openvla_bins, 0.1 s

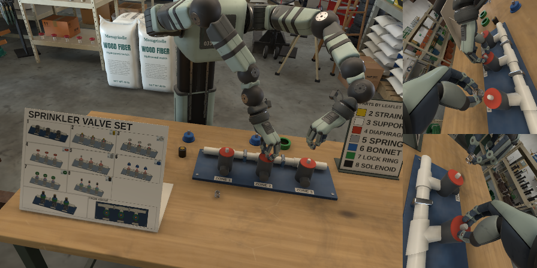R 220 66 965, -5 81 58, 59 50 -64, 18, tips 13 24 104, 21 54 105, 6 55 105, -9 35 49. L 360 31 916, -4 81 58, 92 -20 34, 12, tips 12 -26 105, 20 -52 106, 5 -49 105, -8 -34 55. Base. Camera 707, 4 -81 -58

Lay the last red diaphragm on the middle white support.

128 127 127 128 128 128 60 128 128 128 128 128 128 128 128 128 128 127 130 128 130 128 128 128 128 26 128 128 128 128 128 128 128 128 128 128 128 128 128 128 128
